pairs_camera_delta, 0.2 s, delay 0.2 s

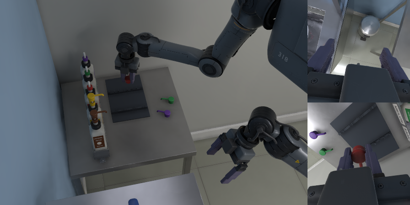R -111 -102 1725, -1 63 78, -97 -19 15, 28. L 199 192 1204, -47 66 58, -31 -74 59, 94. Base. Camera 2243, 0 -62 -78

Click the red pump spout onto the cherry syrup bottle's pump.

R: position x=-89 y=-3 z=-89 rotation rx=-0.3 ry=+28.8 rz=+35.6 grip=-27 | L: position x=+0 y=+0 z=+0 | base forward=+0 left=+0 turn_left=+0.0
